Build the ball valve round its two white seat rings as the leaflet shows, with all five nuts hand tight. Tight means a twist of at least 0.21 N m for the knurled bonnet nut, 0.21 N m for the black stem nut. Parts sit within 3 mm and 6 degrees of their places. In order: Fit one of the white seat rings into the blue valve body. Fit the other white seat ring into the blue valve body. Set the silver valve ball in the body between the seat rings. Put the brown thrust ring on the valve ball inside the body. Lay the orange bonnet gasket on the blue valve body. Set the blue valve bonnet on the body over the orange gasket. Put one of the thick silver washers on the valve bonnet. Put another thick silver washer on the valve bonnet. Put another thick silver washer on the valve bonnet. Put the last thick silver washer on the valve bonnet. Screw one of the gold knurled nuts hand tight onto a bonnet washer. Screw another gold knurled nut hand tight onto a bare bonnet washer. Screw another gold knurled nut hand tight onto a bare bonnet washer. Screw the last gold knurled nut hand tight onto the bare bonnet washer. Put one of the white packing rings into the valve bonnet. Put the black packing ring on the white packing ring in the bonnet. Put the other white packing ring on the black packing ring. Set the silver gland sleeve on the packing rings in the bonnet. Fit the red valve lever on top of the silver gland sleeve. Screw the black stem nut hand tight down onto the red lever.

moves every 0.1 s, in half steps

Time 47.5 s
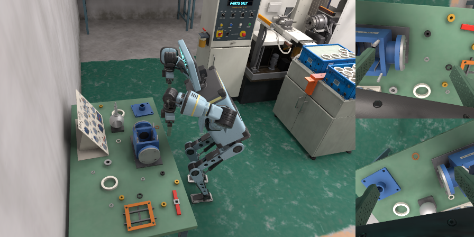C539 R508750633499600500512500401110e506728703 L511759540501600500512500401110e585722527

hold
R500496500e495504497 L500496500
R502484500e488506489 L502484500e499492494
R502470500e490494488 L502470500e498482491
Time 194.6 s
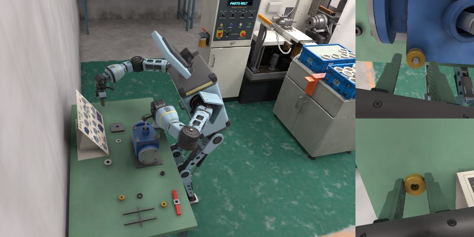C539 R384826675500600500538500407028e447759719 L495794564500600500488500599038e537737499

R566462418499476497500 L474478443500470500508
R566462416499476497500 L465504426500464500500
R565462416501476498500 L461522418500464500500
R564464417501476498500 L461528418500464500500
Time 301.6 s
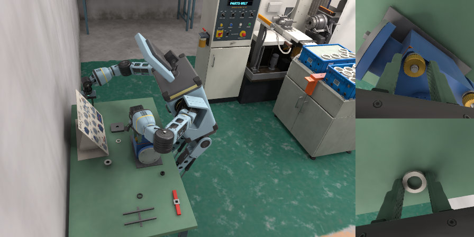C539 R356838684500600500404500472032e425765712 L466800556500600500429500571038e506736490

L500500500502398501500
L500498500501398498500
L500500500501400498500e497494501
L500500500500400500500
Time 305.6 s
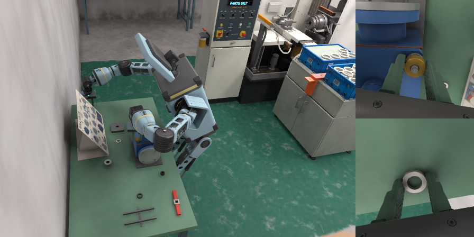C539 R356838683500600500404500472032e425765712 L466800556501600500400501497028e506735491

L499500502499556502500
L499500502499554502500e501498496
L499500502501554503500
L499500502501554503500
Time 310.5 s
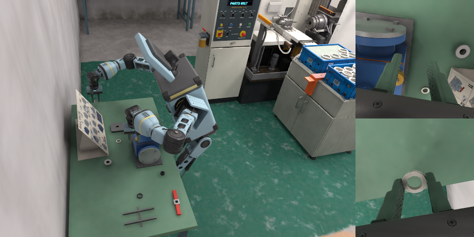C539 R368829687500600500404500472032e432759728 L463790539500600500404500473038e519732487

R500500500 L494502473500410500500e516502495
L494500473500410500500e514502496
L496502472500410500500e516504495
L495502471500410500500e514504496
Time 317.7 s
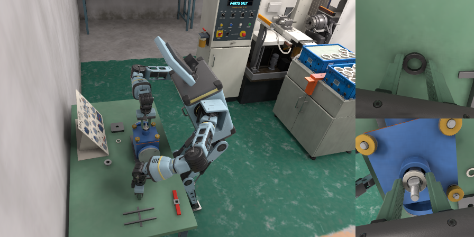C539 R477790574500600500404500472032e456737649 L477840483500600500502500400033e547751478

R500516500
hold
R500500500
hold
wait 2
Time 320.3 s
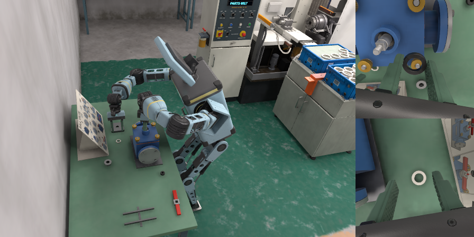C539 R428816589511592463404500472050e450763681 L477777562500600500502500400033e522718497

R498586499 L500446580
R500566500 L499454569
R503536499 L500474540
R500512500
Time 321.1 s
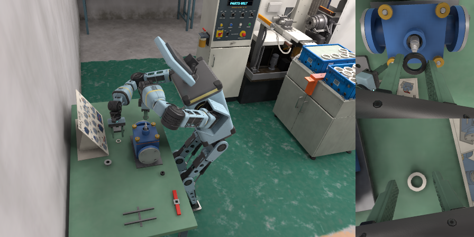C539 R428828589511591461404500472050e452771681 L477769574500600500502500400033e516712507

hold
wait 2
R500520500 L500522500
R500538500 L500546500e492514498
R500544500 L500558500e490518497
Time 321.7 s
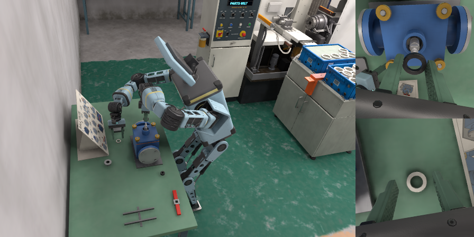C539 R428832589511591461404500472050e453773681 L477774574500600500502500400033e515714507

R500536500 L502554501
R502522501 L502546501
R500506500500500500460 L500536500
R500500500500500500460 L500532500
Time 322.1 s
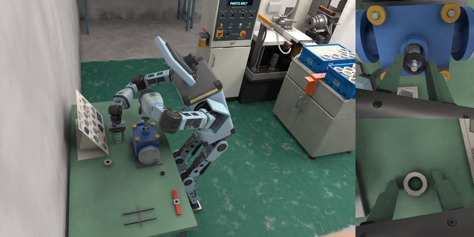C539 R428837589511591461404500472046e454776680 L477785574500600500502500400033e512718506

R501500498500500500460 L500532500
R500500500500500500466 L500530500
R500500500 L500528500
L500518500
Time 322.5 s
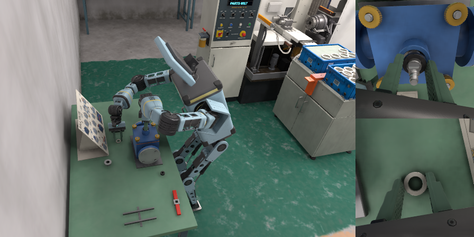C539 R428837589511591461404500472032e454776680 L477791574500600500502500400033e511721506

hold
hold
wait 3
L500500500500500500510
hold
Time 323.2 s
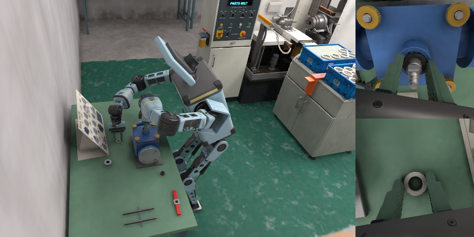C539 R428837589511591461404500472032e454776680 L477792574500600500502500400038e511722506

hold
hold
L500484500
L500458500e512472502
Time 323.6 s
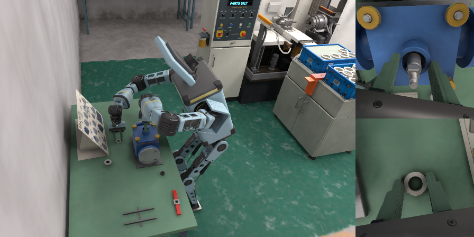C539 R428837589511591461404500472032e454776680 L477792574500600500502500400043e511721506

L493436496502492501500
L482422490504480501500
R500484500 L460448475508462501520
R498448499 L430502455515444500500
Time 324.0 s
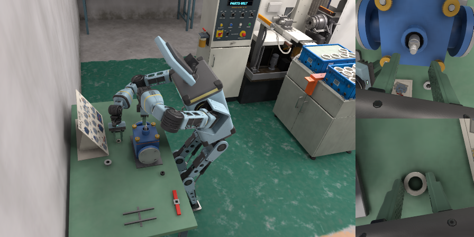C539 R428837589511591461404500472032e453775680 L474778573498600502513502401043e515716505

R499418497 L411544444517434499500e500536479
R503400499 L406554441518432497500e493536487
R511394499 L407554441518432497500
R522392497 L409554442518430495500
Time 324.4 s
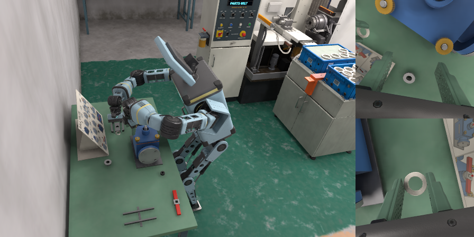C539 R429815589511591461404499472032e451765683 L453787559496599515564514424063e514724501

R537398491e492444504 L409554442519430491500
R550404487 L407556441520432490500
R564414485 L411564444518432489500
R575424482 L420574449519434487500
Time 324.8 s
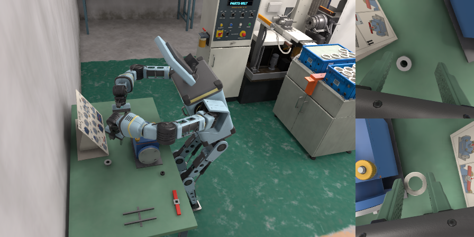C539 R440794587511592461404499472032e450754683 L433800547493596527594515469063e508736503

R584430480499500497500 L432586462521436486500e468562528
R588432480 L450598472519436485500e473564527
R588434480 L467592483517446486500e481562521
R589436478 L485572493514460490500
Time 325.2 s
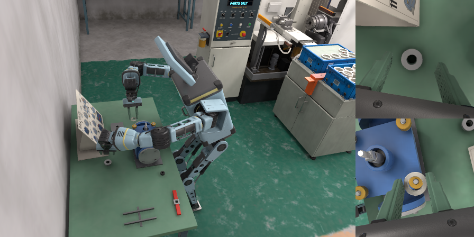C539 R459778582511591461404500473032e450745679 L422819540490592537599504516063e502750509

R584442480 L496548499509474492500
R572446483 L497518501
R552464489 L499504502500498500500
R523484495
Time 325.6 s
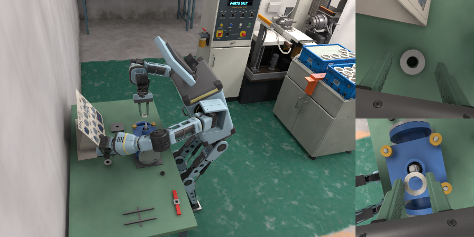C539 R475767579511591461404500472032e451738673 L421826540489591539596500527063e501754510

hold
R498500499
hold
L500500500
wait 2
R501500498
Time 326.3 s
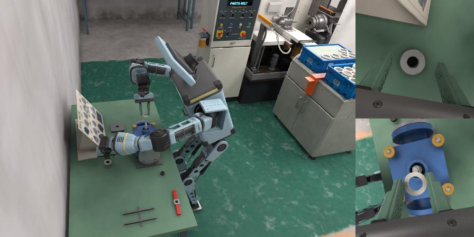C539 R475767579511591461404500472032e451738672 L421826540489591539596500527063e501754510

hold
hold
hold
R503526490 L499522502
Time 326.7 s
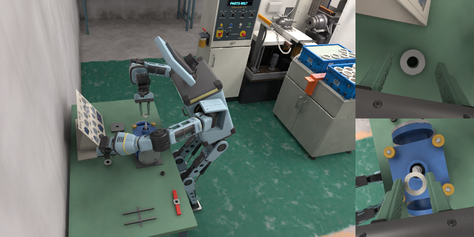C539 R475767578511591461404500472032e451738672 L421826540489591539596500527063e501754510

R506552481e499516489 L499544504
R505560478e499524483 L499552504
R504550480e499526483 L497542501
R506532489e499520489 L502526501
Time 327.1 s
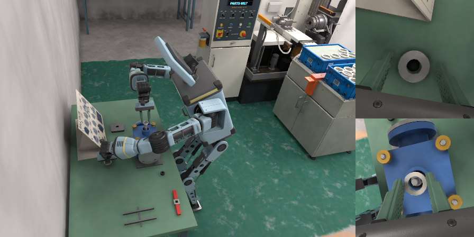C539 R477780574512591461404500472032e450743669 L421836541489591539596500527063e500760513

Re501502498 L500504500
R500500500
L500502500500500500460
L500502500500500500460
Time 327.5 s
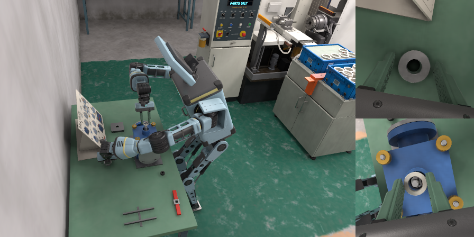C539 R477780573511591461404500472032e450743669 L421836541489591539596500527050e500761513

L500500500500500500460
L500500500500500500460
R500502500 L500500500500500500490
R500514500 L500500500500500500490
R500526500 L500500500500500500490
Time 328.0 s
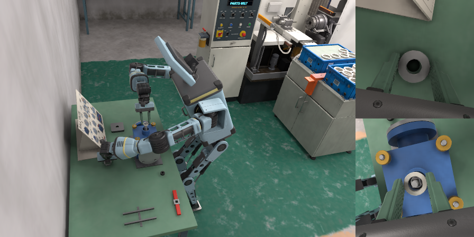C539 R477781573511591461404500472032e450744669 L421836541489591539596500527045e500761513

R502532501
R501532503
R499530502
R500528500
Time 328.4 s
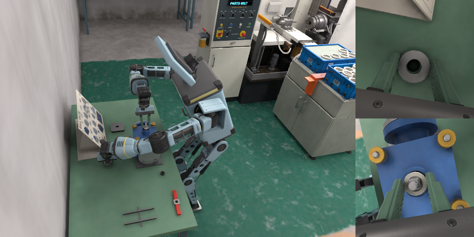C539 R477788574511591461404500472032e450748669 L421836541489591539596500527045e500761513

R500518500
hold
hold
R500500500500500500510 L501470503
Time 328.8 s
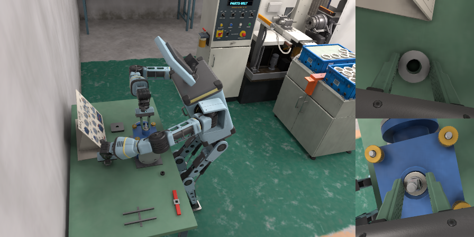C539 R477790573511591461404500472032e450749669 L421836541489591539596500527045e500761513

R500496500 L503440503
R502474501 L515414507e516440469
R500448500 L531408514e527432460
R497424503 L548410521e535434455
